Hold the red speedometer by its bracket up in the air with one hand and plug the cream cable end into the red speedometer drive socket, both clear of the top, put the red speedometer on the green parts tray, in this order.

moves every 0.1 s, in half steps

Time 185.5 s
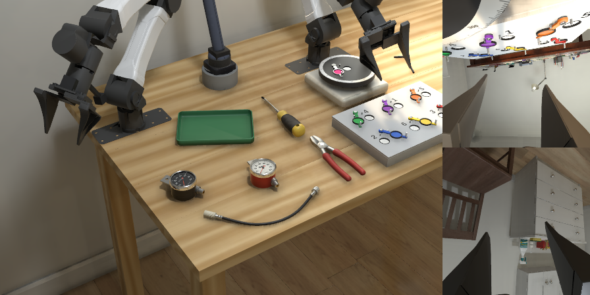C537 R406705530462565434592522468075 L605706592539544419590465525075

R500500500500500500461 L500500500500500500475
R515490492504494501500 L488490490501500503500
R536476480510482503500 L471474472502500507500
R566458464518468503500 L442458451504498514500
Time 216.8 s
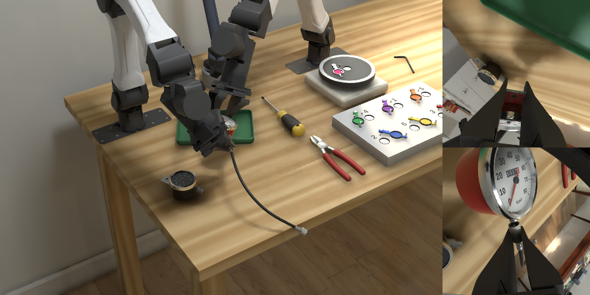C537 R501708521559580496580442517013 L491711546477579443595532505024

hold
hold
hold
hold
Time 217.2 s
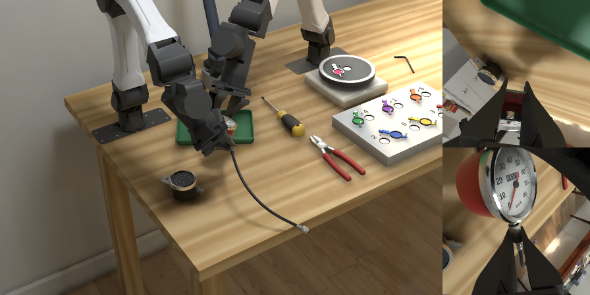C537 R501708522559580496580442517013 L491711546477579443595532505024

hold
hold
hold
hold
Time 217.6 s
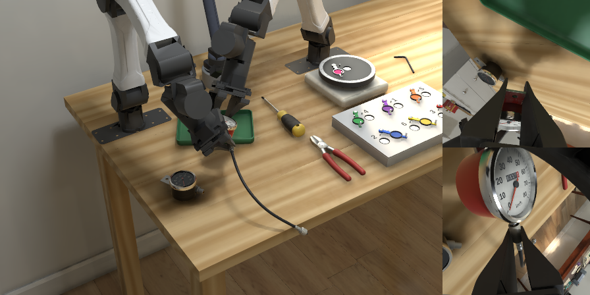C537 R501708522559580496580442517013 L491711546477579443595532505024

hold
hold
hold
hold
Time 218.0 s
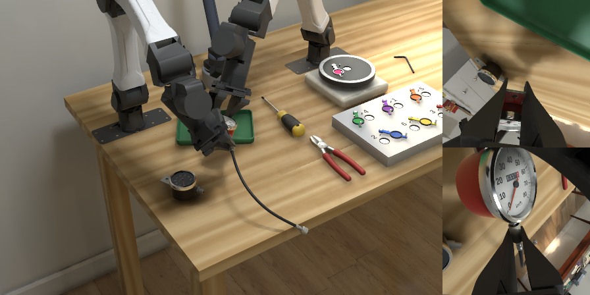C537 R501708522559580496580442517013 L491711546477579443595532505024

hold
hold
hold
hold
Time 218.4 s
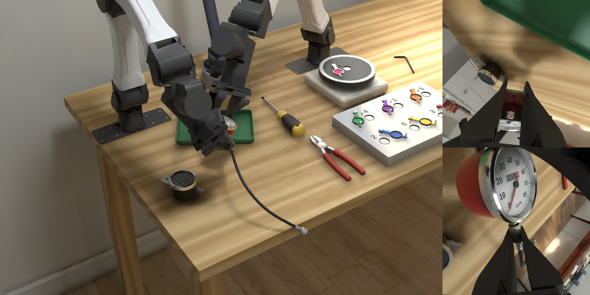C537 R501708522559580496580442517013 L491711546477579443595532505024

hold
hold
hold
hold
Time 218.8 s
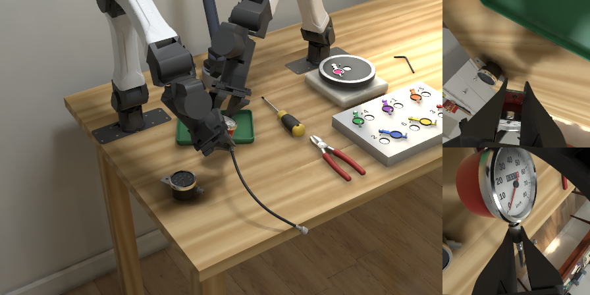C537 R501708522559580496580442517013 L491711546477579443595532505024

hold
hold
R501494503497500497500
R501492504495500494500
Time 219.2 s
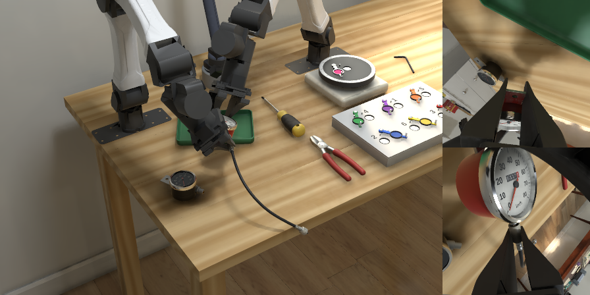C537 R501708522560580496580442517013 L491711546477579443595532505024

R501492509
R505494510
R504496508
R503498511499498497500 L494484486
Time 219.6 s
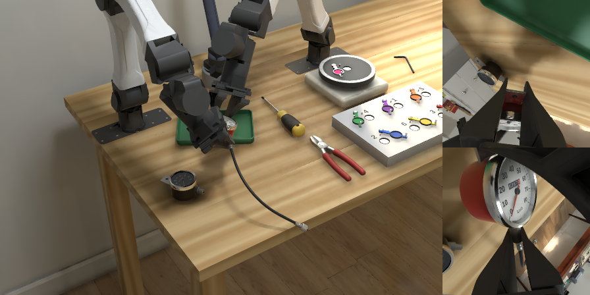C537 R501708523560580495579441517013 L491711546477579443595532505024

R498498520506496500500 L494474471487496507500
R494500532514496502500 L497462455481494509500
R490502551522494503500 L501448435472490510500
R486504565530492505500 L504436420465486510500
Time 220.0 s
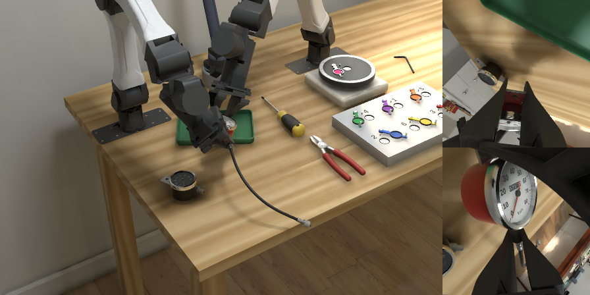C537 R501708524560580496579441517013 L491711546477579443595532506024

R486506567530492505500 L505434418463486511500
R486504565
L504434420
hold
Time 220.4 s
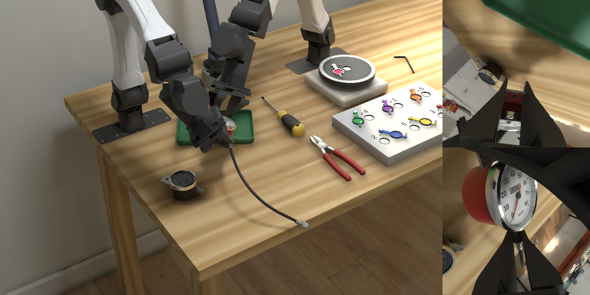C537 R500708525560580496579441517013 L491711546477578442595532506024

hold
hold
hold
hold
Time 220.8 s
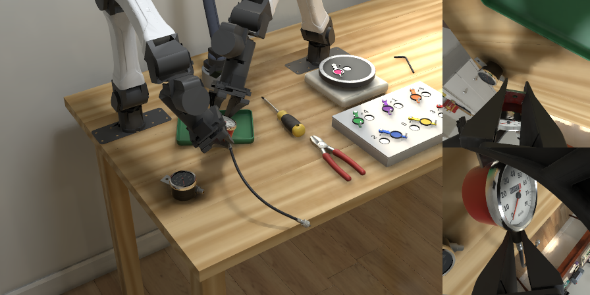C537 R500708525560580496579441517013 L491711546477578442595532506024

hold
hold
hold
hold
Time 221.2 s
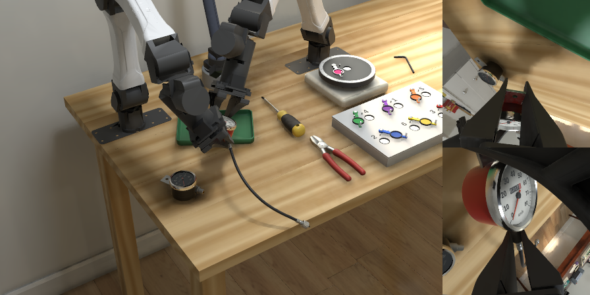C537 R500708525560580496579441517013 L491711546477578442595532506024

hold
hold
hold
hold
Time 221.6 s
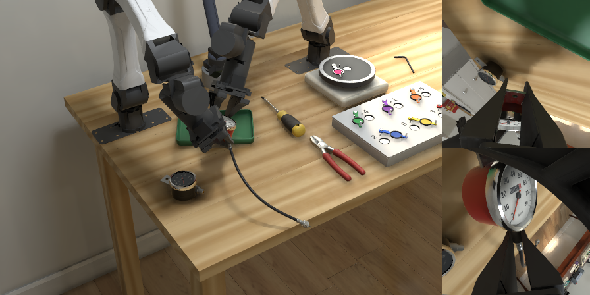C537 R500708525560580496579441517013 L491711546477578442595532506024

hold
hold
R474508609549490511500 L518396380443478514500
R463508654571488516500 L533354341426468517500
R449504691590486522500 L551312309406456521500
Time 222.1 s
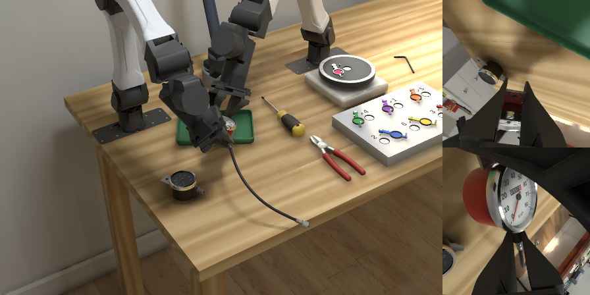C537 R500708525560580497579441517013 L491710545477578441594532506024

R437498730609484528500 L573268280388446524500
R423486767630482534500 L594222253370434529500
R412474797645482539500 L612184235356426533500
R411470801649482540500 L617176233353424534500
